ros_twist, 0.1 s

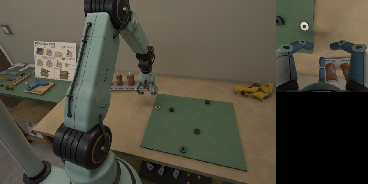R 483 -41 86, 1 0 -100, 37 93 0, 47, tips 0 -32 132, 27 16 132, -27 16 133. Base. Camera -204 -253 664, 73 29 -62, 30 -95 -9

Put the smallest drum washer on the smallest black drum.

twist: {linear: {x: -0.090, y: -0.156, z: -0.050}, angular: {x: 0.00, y: 0.00, z: -0.04}}
gripper: {position: 0.047}
thumb: {thumb_x: 0.000, thumb_y: 0.000, thumb_z: 0.000}
index: {index_x: 0.000, index_y: 0.000, index_z: 0.000}
middle: {middle_x: 0.000, middle_y: 0.000, middle_z: 0.000}
cmd_vel: {linear: {x: 0.000, y: 0.000}, angular: {z: 0.00}}
